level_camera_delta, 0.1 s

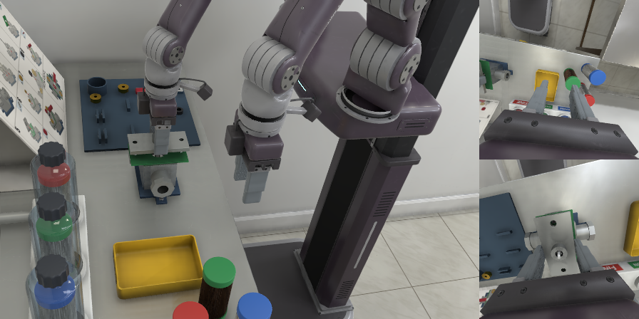R -71 730 887, 0 100 0, 26 0 -97, 58. L 97 586 622, 1 100 0, 27 0 -96, 43. Base. Camera 1698, 9 65 76, 99 -14 0

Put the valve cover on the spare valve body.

R501503500500500501490 L500500500 B500500500
